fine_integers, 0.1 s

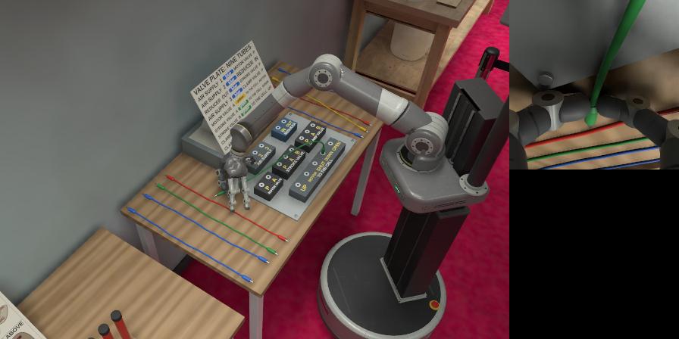R 708 -228 847, 33 21 -92, -35 93 9, 4, tips 0 -16 158, 30 116 164, 0 12 161, -30 103 172. Base. Camera 854 1009 2344, -14 -66 -74, -98 21 0
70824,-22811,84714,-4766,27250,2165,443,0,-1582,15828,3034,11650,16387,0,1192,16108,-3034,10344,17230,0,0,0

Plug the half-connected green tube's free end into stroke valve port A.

70827,-22796,84369,-4784,27231,2048,0,0,299,14599,3034,11050,16787,0,-1661,14050,-3034,9772,17578,21,0,2
